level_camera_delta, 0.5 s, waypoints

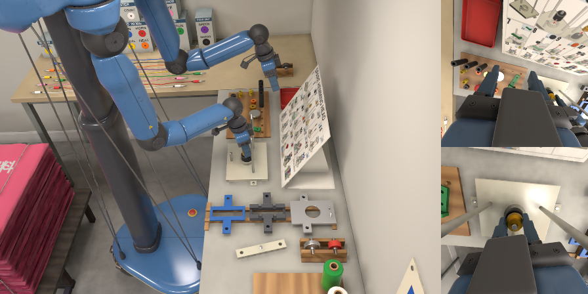R -3 1103 1114, 17 98 4, 21 0 -98, 35. L 127 952 1332, 26 97 0, 2 0 -100, 64. Base. Camera 1175, -6 69 72, 100 9 0

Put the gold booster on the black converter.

R500507500500500500510 L500500500 B500500500
